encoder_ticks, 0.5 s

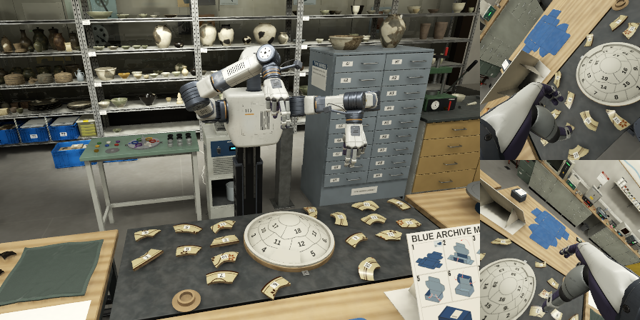R joints 116 17 -75 77 -104 98 -123, 595 -35 520, 0 0 -100, 100 0 0, 96, tips 15 -12 123, 23 106 124, 6 106 125, -10 40 66, -21 39 60. L joints 106 55 -90 99 91 -85 31, 543 260 330, -29 7 -95, -93 23 30, 55, tips 15 -13 124, 24 -84 126, 6 -83 125, -10 -40 66, -21 -39 59. Torso joints 770. Base. Camera 1643 -368 849, -90 17 -40, 19 98 -2
3362,2241,1194,2920,870,3168,651,96,15,-12,123,23,106,124,6,106,125,-10,40,66,-21,39,60,3251,2675,1030,3175,3086,1082,2399,55,15,-13,124,24,-84,126,6,-83,125,-10,-40,66,-21,-39,59,770,0,0,2048

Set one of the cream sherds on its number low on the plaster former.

3363,2241,1194,2921,871,3169,652,96,15,-12,123,23,106,124,6,106,125,-10,41,66,-21,39,60,3156,2510,1005,2957,3081,1110,2269,58,15,-10,124,24,-84,126,6,-83,125,-10,-40,66,-21,-39,60,770,0,0,2048
